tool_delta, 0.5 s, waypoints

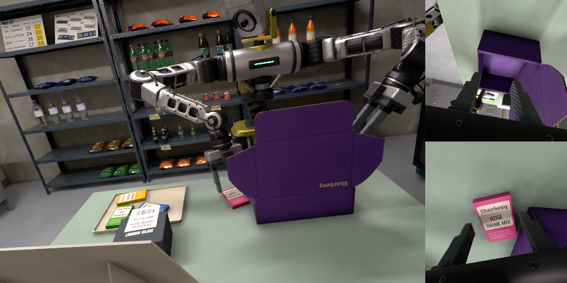R -4 416 695, 8 97 -24, 94 0 33, 68. L 363 266 649, -59 81 5, -6 2 -100, 44. Base. Camera 457, -5 35 93, 99 15 0

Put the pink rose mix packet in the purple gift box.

R505502521 L500500500500500500500 B500500500
